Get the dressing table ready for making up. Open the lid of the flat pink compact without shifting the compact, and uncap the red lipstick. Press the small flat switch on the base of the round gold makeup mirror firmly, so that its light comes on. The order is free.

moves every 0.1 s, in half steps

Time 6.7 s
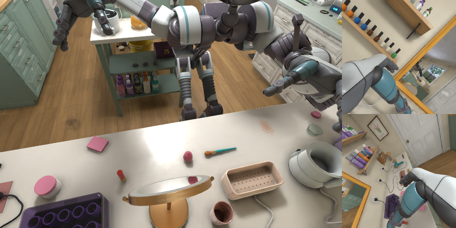C551 R441557361511544411403526501119t521486652i530630654m506630655e406558502 L572567313431517430431514571119t521513652i530370654m506370654e677635392

hold
Lt509495502i500496498m500499500
Lt546468501i502482492m500489498
Lt571431484i504471484m500472494
Lt563401459i506465476m500458485
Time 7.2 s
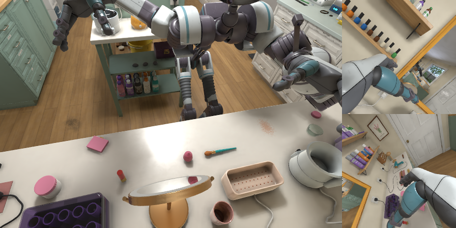C551 R441557361511544411403526501119t521486652i530630654m506630655e406558502 L572568313431517430431514571115t551497655i531359649m506363654e677635392

Lt515393442i506470475m501455475
Lt480422454m501470478
Lt475463479i502493493m500489490
Li501499499m500502501
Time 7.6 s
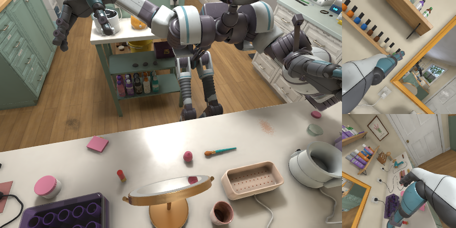C551 R441557361511544411403526501119t521486652i530630654m506630655e406558502 L572567313431517430431514571037t581377594i537325623m506313629e677635392

Lt495505508i501509509m500533522
Lt490513516i502521517m500601518
Lt480521520i503525519m501628468
Lt471523515i502528517m501596433
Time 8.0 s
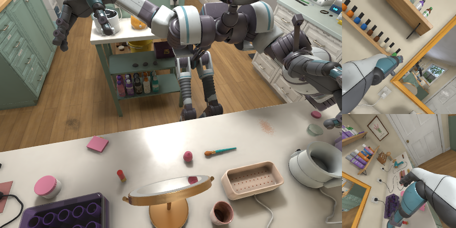C551 R441557361511544411403526501119t521486652i530630654m506630655e406558502 L572568313431517430431514571000t567388610i540345640m506415646e677635392

Lt477512506m501537439
Lt488504499i500512505
Lt496504502m500500492
Lt499504501m500499494
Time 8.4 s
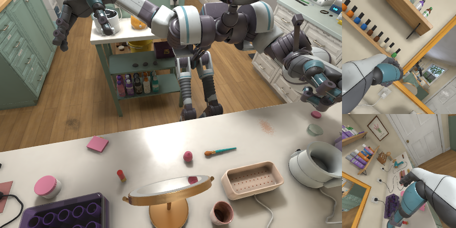C551 R441557361511544411403526501119t521486652i530630654m506630655e406558502 L572568313431517430431514571000t545400615i540364649m507451585e677635392

R498506501500504496500t500503501i500497501m500496500 L490504507500502496500t500504502m500499495
R496516502500510491500t500507501i500493501m500493500 L475510517497506490500t500502500
R495528503499518485500t500510501i500490501m500490500 L458518529497510484500
R492536502501526479500t500511500i500490500m500489500 L443524539496512478500e500486496
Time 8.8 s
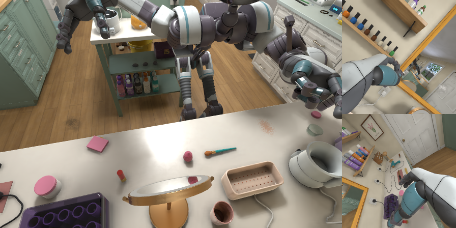C551 R440560361507543410406532508109t521493653i530622655m506623654e407556501 L567570317430521432435520573000t544404617i540364649m507450580e676635392

R491540500502530477500t500505500i500497500m500495500 L437528544496514473500e498478492
R491542500501530475500t500505500i500496500m500495500 L439530543495514471500e498480492
R493544499499530476500t500505501m500498500 L440532540495514471500e496482491
R493542499500530478500t500515501i500491501m500495500 L440530538494514474500e493480490
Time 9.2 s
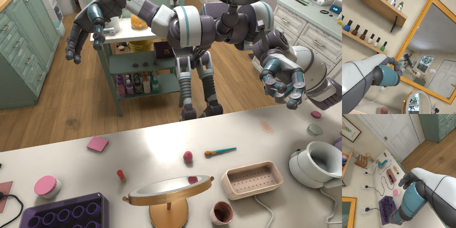C551 R438569361495543410417549528094t522501653i530616655m506616654e407552495 L553577326429532438448536578000t544404617i540364649m507450580e675631390

R490544498500530478500t500501500i500500499m500498500 L442532537496514473500
R490542498500530478500t500503500i500498500m500498500 L446532535496514473500
R492542497500530478500t500493499i500503499m500501500 L446532535496514473500
R491542495500530478500i500501500 L446534535494514474500e488476488
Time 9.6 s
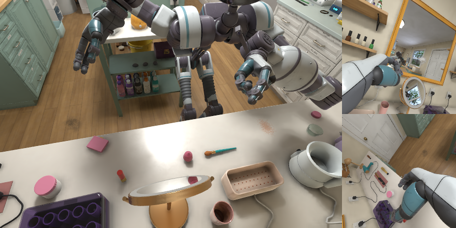C551 R435578361482544412435562544087t522506654i530613655m506614654e406550488 L541584334431544443464548580000t544404617i540364649m507450580e672627387

R490542494500530478500 L447534532494514474500e485472487
R488542494498530479500 L450536529494512474500e484474485
R490544494498532479500 L451536528494512474500
R490542494498532479500 L451536528496512473500
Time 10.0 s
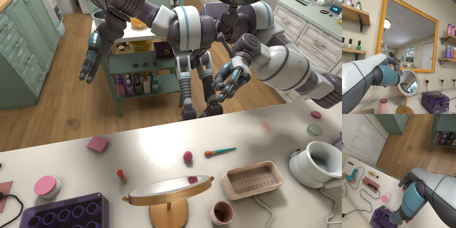C551 R433587360469547417458571556092t521502653i530614655m506614654e405550481 L530593341436554446482557580000t544404617i540364649m507450580e668622384

R492542493500532478500 L452536525496512473500
R490542494501530479500 L452536525494512474500e477474485
R489542492501530479500 L454538524495512476500e478472486
R491542491499532480500 L456536524495512476500e475472485
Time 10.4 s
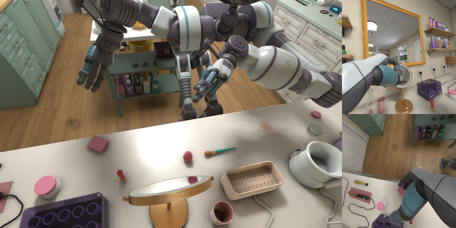C551 R430597359458552426484576563092t521502653i530614655m506614654e404551474 L520601347443564449501563578000t544404617i540364649m507450580e662616380

R491540491499532480500 L455538522495512476500e472476484
R490540489501532479500 L456538519492512475500e468476484
R490538489501532479500 L456540519492512475500e471476485
R491540491501532479500 L456540519493512477500e464476486
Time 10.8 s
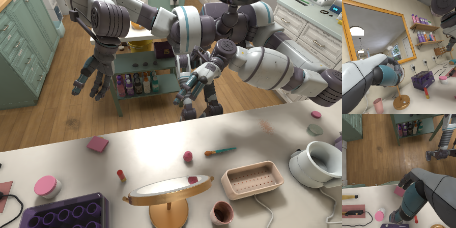C551 R428606357450559437511577563092t521502653i530614655m506614654e402554467 L511610352451571450519565573000t544404617i540364649m507450580e655611377

R490540489501532479500 L457538516493512477500e463474487
R490540489501530479500 L457538516495510476500e462476485
R492538488501530479500 L457538516493510477500e455476486
R490538489501532479500 L456540515494512478500e461476488
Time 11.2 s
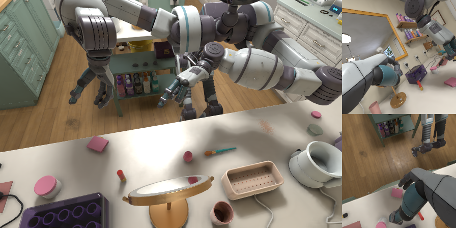C551 R426615355446568450538572558092t521502653i530614655m506614654e400557462 L502619355460576449537564568000t544404617i540364649m507450580e646605374

R490536489501532479500 L458540514494512478500
R491536486501532479500 L459540511493510477500
R492536488501532479500 L457540512491510478500
R492536488501530479500 L455538513492512479500e454476491
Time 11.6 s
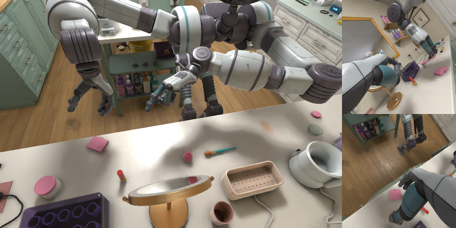C551 R424623353446577465561564546092t521502653i530614655m506614654e399562458 L493628358470579447552560560000t544404617i540364649m507450580e636601372

R490534489503530479500e491526491 L454538511494512478500e452474492
R492532488503530479500 L456538510494512478500e450492493
R492534488503530479500 L453538509493512481500e450526493
R492532488503530479500 L453538509493512481500e448540494
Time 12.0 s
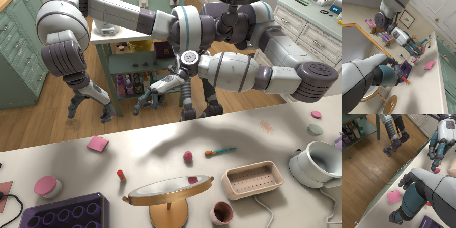C551 R422631352453585478580552531092t521502653i530614655m506614654e397567456 L484636360477580445566554552000t544404617i540364649m507450580e625600370

R495532489502530477500 L453538509493512481500e449548496
R493530490502530477500 L452536507493512481500e448544498
R494528492502530477500 L451534508493512481500e447548501
R494528492502530477500 L448534507493512481500e445544502
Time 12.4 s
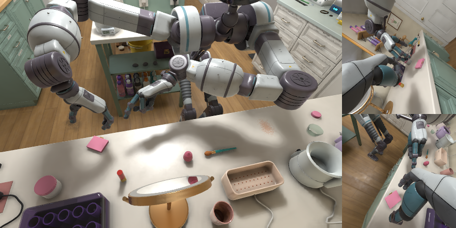C551 R421638350465593490592536511092t521502653i530614655m506614654e396570455 L473644362485580442578546543000t544404617i540364649m507450580e614610370

R496528491500530478500 L448536507493512481500e444548505
R496528491500528478500 L445534506493512481500e444544507
R497526493501528475500 L444532507494512483500e443546510
R497526495501528475500 L442532508494512483500e444530509
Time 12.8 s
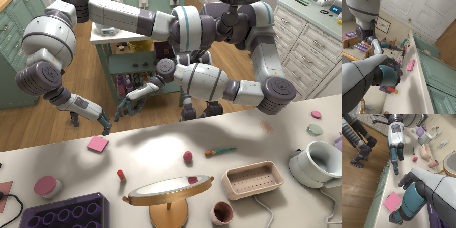C551 R421644348480598498598519490092t521502653i530614655m506614654e395572457 L462652364491579440587536533000t544404617i540364649m507450580e601619371

R498522496500528478500 L441530506495512485500e445528511
R498518496500526478500 L444524505496512487500e447532515
R501516497499520480500 L454520507497510488500e457524512
R502512499499514485500 L464514504497508493500e467516509
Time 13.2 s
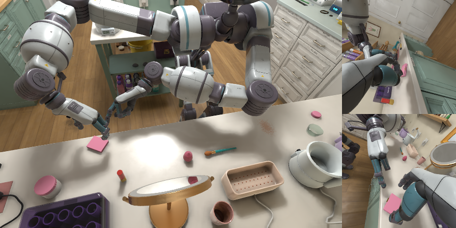C551 R422648348495600500596505473092t521502653i530614655m506614654e395573459 L451657365494578438593527526000t544404617i540364649m507450580e589625374

R500508500498510492500 L479510502498504496500e481518507
R500502500499504498500 L492504502499502498500e493512503
hold
L502498499
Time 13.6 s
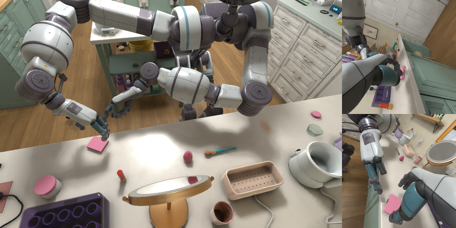C551 R422650348500600500595500468092t521502653i530614655m506614654e395573460 L447659365495577437594525522000t544404617i540364649m507450580e586627375

hold
hold
R501514497t500501500 L501508493
R503530496i500499500m500499500 L502516486
R502544495 L503524479e510536506
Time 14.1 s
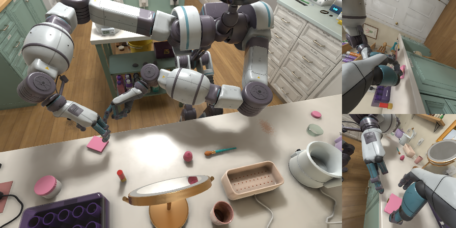C551 R422653347500600500595500468092t521502653i530614655m506614654e395574459 L448660364495577437594525522000t544404617i540364649m507450580e587628375

R502550495 L504530476e512558512
R501550497 L505532473e513548509
R499546498500502500500 L505530473e513524505
R500532500 L504522480
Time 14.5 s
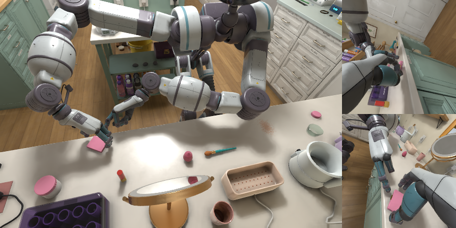C551 R422663347500600500595500467091t521503653i530613655m506614654e394576457 L448666358495577437594525522000t544404617i540364649m507450580e589637377

R500522500 L503514488
L502508495
R500502500
L500500500
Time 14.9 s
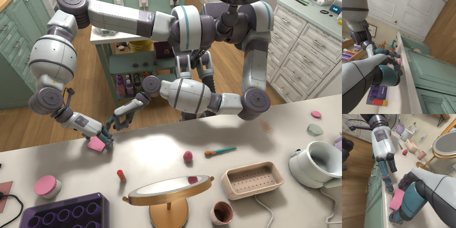C551 R422666346500600500594500467091t521503653i530613655m506614654e394577456 L449669356495577437594525522000t544404617i540364649m507450580e590638377

hold
R500500500
R500504500
R500508500
R500510500
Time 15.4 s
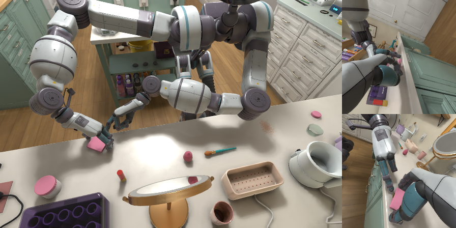C551 R422667347500600500594500467091t521503653i530613655m506614654e394577456 L449669356495577437594525522000t544404617i540364649m507450580e590638377

R500510500
R500500500
hold
hold
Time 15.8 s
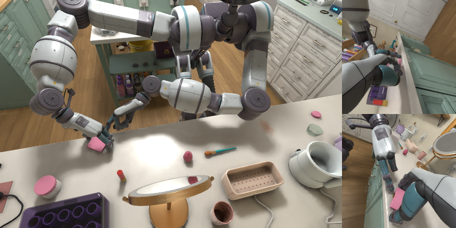C551 R422667347500600500594500467091t521503653i530613655m506614654e394577456 L449669356495577437594525522000t544404617i540364649m507450580e590638377

hold
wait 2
Rt500502500i500499500m500499500
Rt500505500i500496500m500495500 L500504500e500512504
Rt500506500i500495500 L500508500e500526509
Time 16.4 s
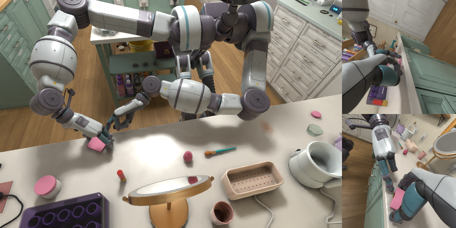C551 R422667347500600500594500467085t522506653i530611655m506611654e394577456 L449669356495577437594525522000t544404617i540364649m507450580e590639377

Rt500506500i500495500m500495500 L499512498e501532511
Rt500505500i500495500m500495500 L499512498e499532512
Rt500505500i500495500m500495500 L499512498e500524509
Rt500505500i500495500m500495500 L500512500
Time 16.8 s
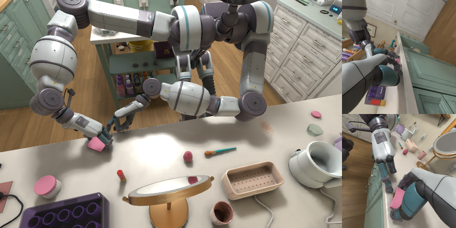C551 R422667347500600500594500467074t522511653i530605655m506605654e394577456 L449672356495577437594525522000t544404617i540364649m507450580e590645380

Rt500505500i500495500m500495500 L500512500
Rt500501500i500499500m499500500 L500512500
Rt500504500i500498500m500499500 L500500500
Rt500508500i500496500
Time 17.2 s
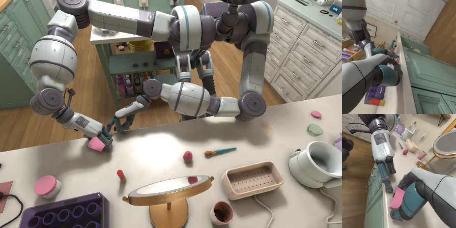C551 R422667347500600500594500467072t522512653i530604655m506604654e394577456 L449672356494577437594526522000t544404617i540364649m507450580e590646380

Rt500511500i500494500m500497500 L499498498i501501501
Rt500510500
Ri500493500m500496500
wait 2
R499498498505500497500 L497498499
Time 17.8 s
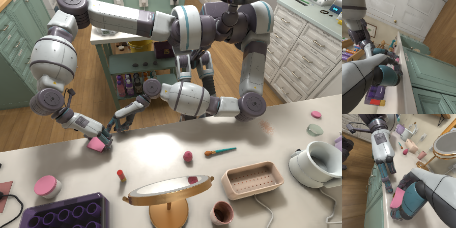C551 R422667347500600500594500467071t521513653i530604655m506604655e394577456 L449672356494577437594525522000t544404617i540364650m507450580e590646380

R498496496512500497500 L493494499
R497496495513500496500 L490496498
R499498494513500496500 L488498499
R498498496512500497500 L488498499
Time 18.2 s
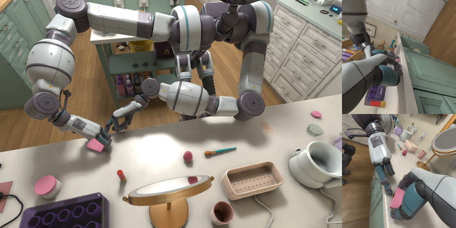C551 R422667346503600509594500467071t521513653i530603655m506604655e394580451 L447671356495577437594525522000t544404617i540364650m507450580e588645380

R499496498 L490500498
R500498500504500498500 L492500497
L494500496
L495500494
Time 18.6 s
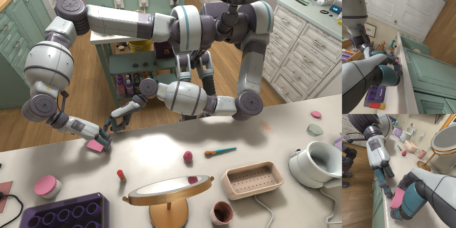C551 R422666346505599512594500467071t521513653i530603655m506604655e394581449 L445671355495577437594525522000t544404617i540364650m507450580e586645380

L497500493
L498500492
L500500500i499499499
Rt503510499
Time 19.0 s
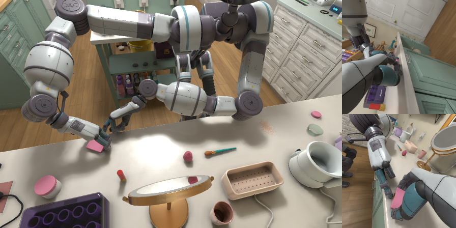C551 R422666346504599512594500467071t520513653i530603655m506604655e394581449 L444671355494577437594525522000t544404617i541365650m507450580e586645381

Li499498499
hold
R500500500
Li499499500
hold
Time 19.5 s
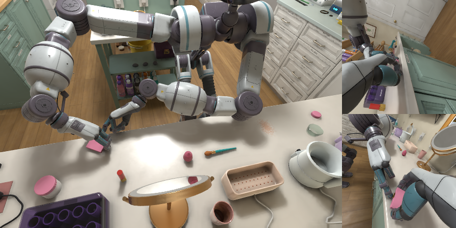C551 R422666346504599512594500467071t521513653i530603655m506604655e394581449 L444671355494577437594525522000t544404617i540364650m507450580e586645381

R501500502498500501500 L501498497
R502502504495500503500 L502494495
R503504505491500504500 L499490494500500500500
R503504507488500503500 L500492496i498499499
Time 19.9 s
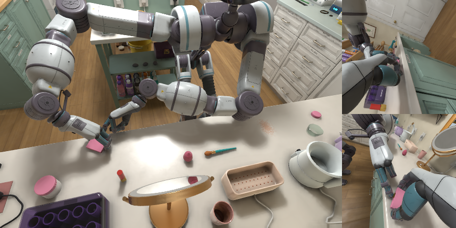C551 R422666346502600507594500467071t521513653i530603655m506604655e394579451 L444670354494577437595524521000t544404617i542366650m507450580e586644380

R503506507488500503500 L500494496
R503510505488500503500 L498494496i497496499
R502514504493500503500 L498494496i496497499
R502514504496500502500 Li496496499
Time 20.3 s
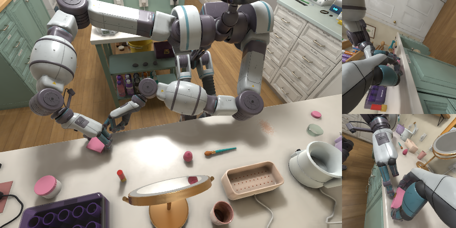C551 R423667346500600500594500467071t520513653i530603655m506604655e394577455 L444669354495577437595524521000t544404617i542366650m507450580e586644380

Li495495498
R499510503t504510500m500497499 Li495494498
hold
Li496494498
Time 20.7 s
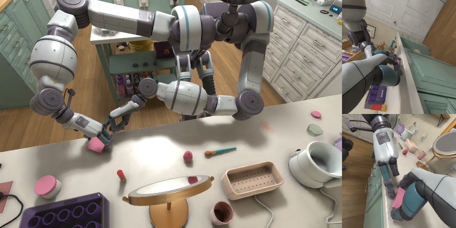C551 R423667346500600500594500467071t521513653i530603655m505604654e394576455 L445669354494577437595524521000t544404617i540365650m507450580e586644380

hold
Rt504523498i499486499m500492499
Rt505539493i499475496m501487498
Rt506548489i500469494m501484497 L497496495
R501512502m501484497 L497492493i496494498
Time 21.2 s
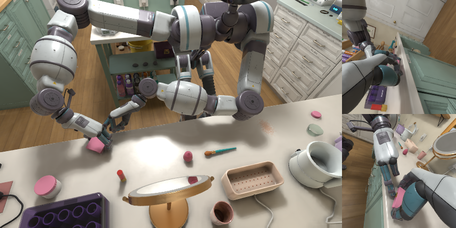C551 R422667346500600500594500467068t521514653i529602654m506603654e394576455 L445669354494577437595524521000t544404617i540365650m507450580e586644380

R501514502t507549488i500468494m501483497 L497490493
L497488493
R502516504 L497486493i495493497
L498484492
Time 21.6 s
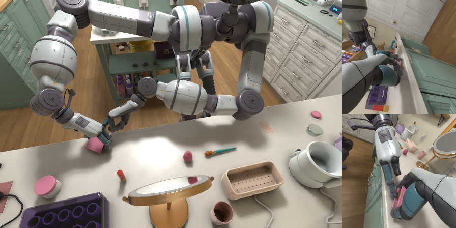C551 R422667346500600500594500467068t521514653i529602654m506603654e394576455 L444667353495577437595524521000t544404617i537360649m507450580e586642380

L497492495i502502500
R500514504 L497492495i504504501
R500512504 L497492495i503504502
R500510504 L497490495
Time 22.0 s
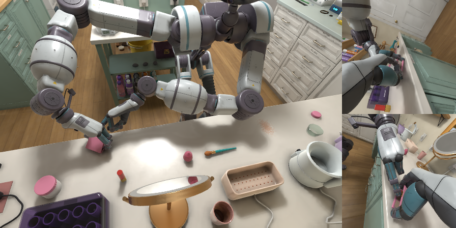C551 R423667346500600500594500467068t521514653i529602654m506603654e394576455 L444665352494577437594525522000t544404617i540363649m507450580e585642380

R502506504 L497490493
R502504504 L496490491
L497492490
L497494490
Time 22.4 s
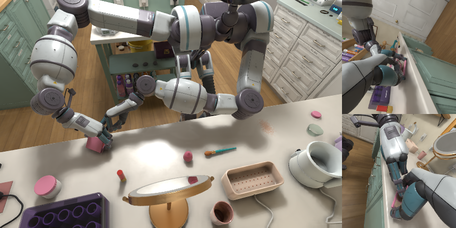C551 R423667347500600500594500467068t523514653i529602654m506602654e394576456 L443663350494577437594525522000t544404617i540364650m507450580e585641379

R501504502 L498498492
L497498493
L501504497m500499500
L507514505e506502499
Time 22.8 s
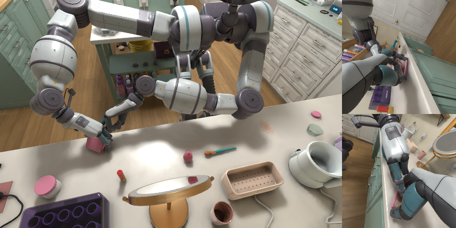C551 R423667347500600500594500466068t523514653i529602654m506602654e394576456 L443662349494577436594525521000t544404617i540364650m507451579e584640379

Rt503549487m500484497 L509520509m501499501
L508520507
L504514503
hold
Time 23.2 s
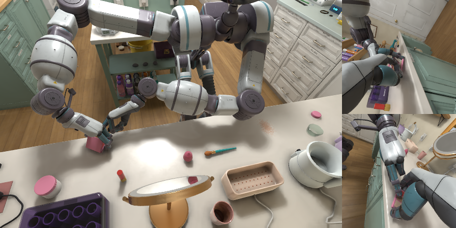C551 R423667347500600500594500467068t523514653i529602654m505602654e394576456 L445666351494577437594525522000t544404617i540364650m508450580e586642379

Lm499500500
hold
Rt502546489i500470495
Rt501523497i500485499m500492499
Rt501500500i500500501m500500501
Rt500499500i500501500m500501500
hold
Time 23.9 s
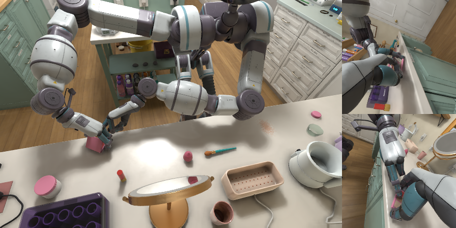C551 R423667347500600500594500467072t523511653i529603655m505603655e394576456 L444666351494577437594525522000t544404617i540364650m507450580e586642379

Rt500501500i500501500m500501500
Rt500501500i500502500m500502500
Rt500497500i500506500m500506500
R500504500t499492500i500511500m500511500
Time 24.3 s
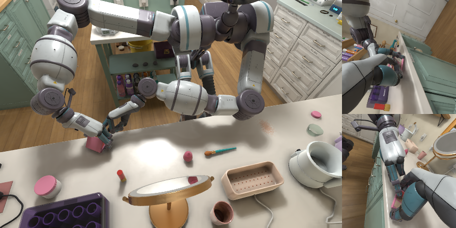C551 R423667347500600500594500467074t523510653i529604655m505605654e394576456 L444666351494577437594525522000t544404617i540364650m507450580e586642379

Rt498491500i501512500m501512500
Ri501510500m501510500
Rt499500500i501500500m501508500
Rt500503500i500496500
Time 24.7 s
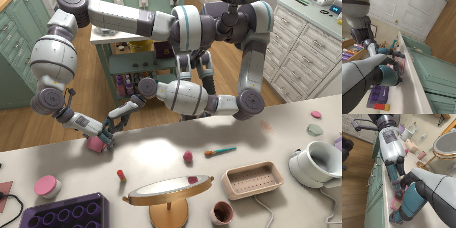C551 R423668347500600500594500467095t521502653i530617655m506617654e394576456 L444666351494577437594525522000t544404617i540364650m507450580e586642379

Ri500494500m500503500
Ri500499500m500500501
Rt500502500i500498500m500495501
Ri500497500
Ri500497500m499495500
Rm499495500
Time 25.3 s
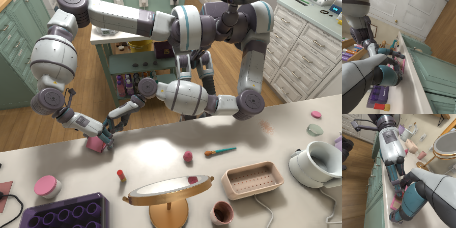C551 R423667347500600500594500467088t522505653i530610655m506616654e394576456 L444666351494577437594525522000t544404617i540364650m507450580e586642379

Rm500495500
Rt500508500i500495500m500498500
Rt501524499i500485500m500493500
Rt501532497i500480499m500489499
